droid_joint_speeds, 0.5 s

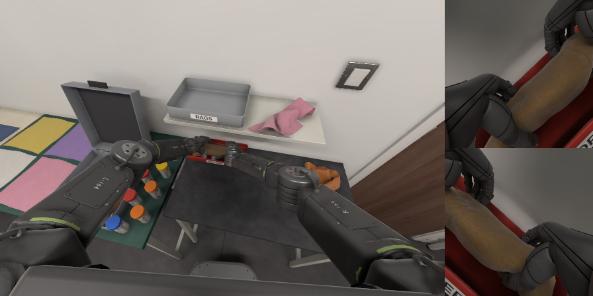R joints 54 -2 -93 36 7 -36 92, 653 5 24, 23 7 -97, 97 -4 23, 41, tips 13 12 104, 17 66 105, 3 66 105, -10 66 102, -23 67 92. L joints 66 13 -123 38 -32 -3 146, 674 119 24, 19 -14 -97, -92 31 -23, 56, tips 12 -2 104, 18 -70 106, 3 -70 105, -11 -71 102, -23 -73 92. Torso joints 845. Base. Camera 131 5 709, 63 4 -78, 6 -100 0

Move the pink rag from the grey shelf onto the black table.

[0.02, 0.03, 0.01, 0.06, 0.07, -0.04, -0.06, 0.27, 0.000, -0.013, 0.000, 0.000, 0.012, 0.000, 0.000, 0.013, 0.000, 0.000, 0.014, 0.001, 0.000, 0.012, -0.001, 0.07, -0.01, -0.14, 0.05, 0.09, -0.02, 0.04, 0.03, 0.002, 0.011, 0.000, 0.000, -0.024, 0.000, 0.000, -0.026, 0.000, 0.000, -0.026, 0.000, 0.000, -0.021, -0.008, 0.000, 0.000, 0.000, 0.000]
